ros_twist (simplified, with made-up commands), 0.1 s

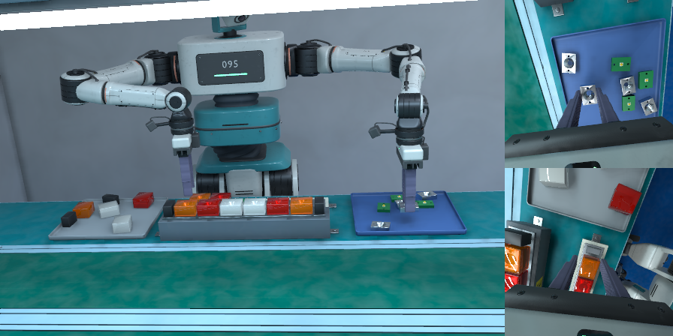R 349 -126 72, 1 0 -100, -100 -7 -1, 53. L 497 466 56, 1 1 -100, -100 5 -1, 33. Base. Camera 1877 177 659, -94 -7 -33, -5 100 -7

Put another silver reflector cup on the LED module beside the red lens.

right_twist: {linear: {x: 0.013, y: -0.240, z: 0.000}, angular: {x: 0.02, y: 0.02, z: 0.35}}
right_gripper: {position: 0.056}
left_twist: {linear: {x: -0.091, y: -0.213, z: 0.018}, angular: {x: 0.00, y: 0.00, z: 0.00}}
left_gripper: {position: 0.001}
cmd_vel: {linear: {x: 0.000, y: 0.000}, angular: {z: 0.00}}
